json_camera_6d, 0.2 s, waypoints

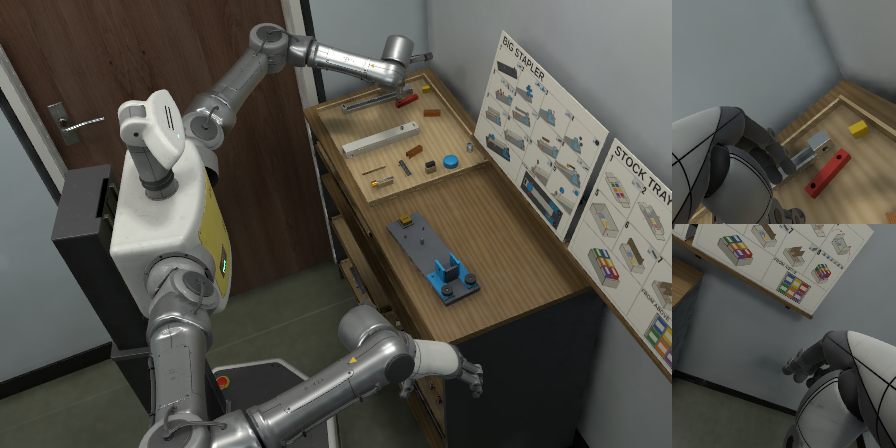R 182 286 1322, 13 68 72, 99 -15 -4, 104, tips 9 -10 133, 25 112 135, 7 113 135, -11 113 131. L 181 -395 2187, 14 68 72, 25 68 -69, 33, tips 15 -26 134, 26 -75 135, 6 -75 135, -11 -43 71. Base. Camera 1428, -13 -68 -72
{"right": {"position": [0.182, 0.286, 1.322], "rotation": [-0.080, -0.720, 0.689, 0.988, -0.148, -0.039], "gripper": 0.104, "thumb": [0.009, -0.010, 0.133], "index": [0.025, 0.112, 0.135], "middle": [0.007, 0.113, 0.135], "ring": [-0.011, 0.113, 0.131]}, "left": {"position": [0.181, -0.395, 2.187], "rotation": [0.960, -0.270, 0.075, 0.245, 0.680, -0.691], "gripper": 0.033, "thumb": [0.015, -0.026, 0.134], "index": [0.026, -0.075, 0.135], "middle": [0.006, -0.075, 0.135], "ring": [-0.011, -0.043, 0.071]}, "base": [0.000, 0.000, 0.000]}

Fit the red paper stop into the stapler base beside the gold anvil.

{"right": {"position": [0.182, 0.286, 1.322], "rotation": [-0.080, -0.720, 0.689, 0.988, -0.147, -0.039], "gripper": 0.104, "thumb": [0.009, -0.010, 0.133], "index": [0.025, 0.112, 0.135], "middle": [0.007, 0.113, 0.135], "ring": [-0.011, 0.113, 0.131]}, "left": {"position": [0.183, -0.393, 2.205], "rotation": [0.904, -0.381, 0.192, 0.406, 0.629, -0.663], "gripper": 0.033, "thumb": [0.015, -0.026, 0.134], "index": [0.026, -0.075, 0.135], "middle": [0.006, -0.075, 0.135], "ring": [-0.011, -0.043, 0.070]}, "base": [0.000, 0.000, 0.000]}
